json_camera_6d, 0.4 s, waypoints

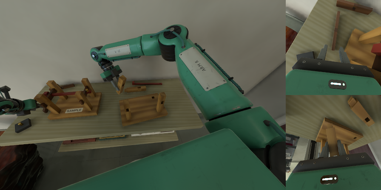R -141 -48 590, 41 81 41, 60 -58 55, 28. L -636 77 580, -21 18 96, 93 -28 25, 40. Base. Camera 547, 0 -67 -74
{"right": {"position": [-0.141, -0.048, 0.590], "rotation": [-0.684, -0.025, 0.729, 0.603, -0.582, 0.546], "gripper": 0.028}, "left": {"position": [-0.636, 0.077, 0.580], "rotation": [-0.318, -0.942, 0.111, 0.925, -0.282, 0.253], "gripper": 0.040}, "base": [0.000, 0.000, 0.000]}

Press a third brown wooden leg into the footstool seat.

{"right": {"position": [-0.120, -0.035, 0.571], "rotation": [-0.296, 0.056, 0.954, 0.900, -0.317, 0.298], "gripper": 0.001}, "left": {"position": [-0.636, 0.077, 0.580], "rotation": [-0.318, -0.942, 0.112, 0.925, -0.282, 0.253], "gripper": 0.040}, "base": [0.000, 0.000, 0.000]}
